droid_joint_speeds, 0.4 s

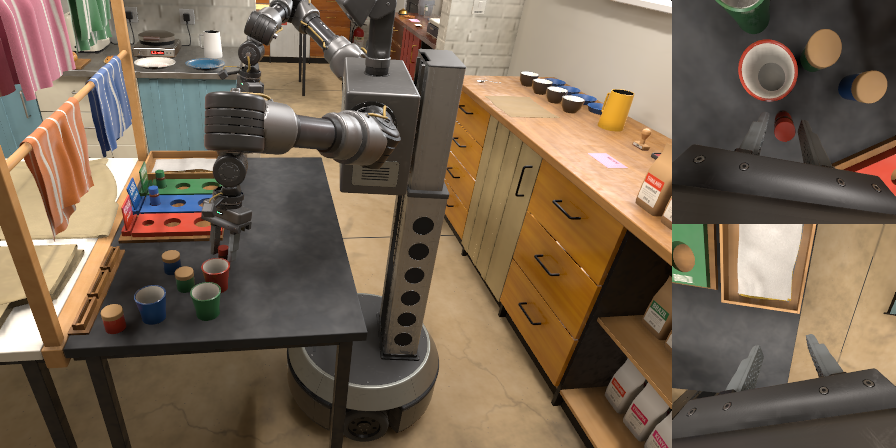R joints 129 40 -114 129 -72 18 -33, 441 -261 168, 10 1 -99, 49 -87 4, 61. L joints 118 45 -128 137 -74 -5 55, 404 358 51, 11 18 -98, 86 -51 0, 42. Torso joints 626. Base. Camera 171 1295 722, -3 -85 -52, -100 0 5

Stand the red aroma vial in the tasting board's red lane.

[0.00, 0.00, 0.00, 0.00, 0.00, 0.00, 0.00, 0.45, -0.02, 0.00, 0.00, -0.01, 0.01, -0.02, -0.01, 0.65, 0.000, 0.000, 0.000, 0.000]
